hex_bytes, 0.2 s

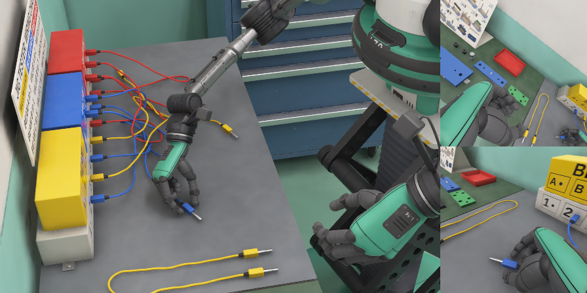R -104 922 955, 38 83 -42, -77 3 -64, 13, tips 15 27 125, 15 67 125, 6 43 74, -10 40 66, -22 39 60. L 134 621 608, -48 57 67, 55 -40 73, 25, tips 15 -26 124, 21 -67 126, 4 -67 125, -12 -68 122, -27 -69 109. Base. Camera 939, -2 62 78, 100 3 0

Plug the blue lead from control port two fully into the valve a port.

8007FF805800800800DE27FD8238077FB7E2805800800800800800800800800800800800800800800800BB9800800800800800800800800800800800800800800800800800800
